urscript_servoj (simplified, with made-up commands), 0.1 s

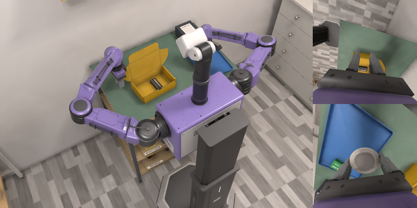R joints 82 71 88 101 -65 -97 25, 492 -374 81, 1 0 -100, -56 83 0, 80. L joints 106 46 80 103 -44 -109 3, 499 178 209, 1 1 -100, 100 4 1, 30. Torso joints 743. Base. Camera -555 497 1475, 53 -26 -81, -51 -86 -6
right: servoj([1.4365, 1.2472, 1.5378, 1.7593, -1.1295, -1.6999, 0.4378])
right: rq_move(39)
left: servoj([1.8459, 0.8101, 1.4041, 1.7907, -0.7754, -1.9018, 0.0457])
left: rq_move(174)
set_torso([0.743])
set_base([0.000, 0.000, 0.0000])

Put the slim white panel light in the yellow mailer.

right: servoj([1.4673, 1.1356, 1.5958, 1.7887, -1.0482, -1.8339, 0.4593])
right: rq_move(47)
left: servoj([1.8420, 0.8096, 1.4039, 1.7888, -0.7797, -1.8987, 0.0428])
set_torso([0.744])
set_base([0.000, 0.000, -0.0001])
